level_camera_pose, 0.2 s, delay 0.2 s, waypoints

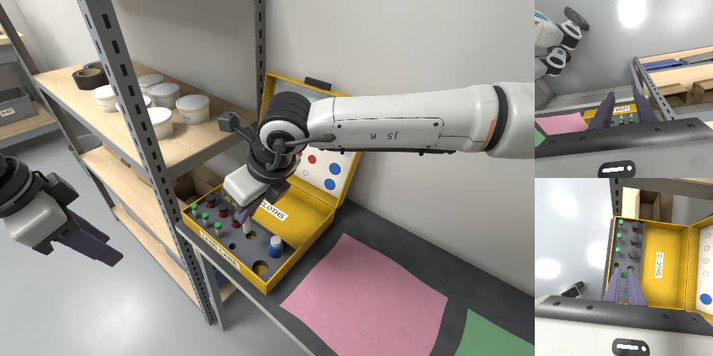R -45 402 349, -27 93 25, 68 0 73, 14. L -279 387 256, 17 97 19, -74 0 67, 43. Base. Head 3 41. Camera 551, 0 66 75, 100 0 0
R489600337473593525568500573014 L430597314517597519426500567043 B500500500 E500500

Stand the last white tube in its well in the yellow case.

R480612338472593525567500574010
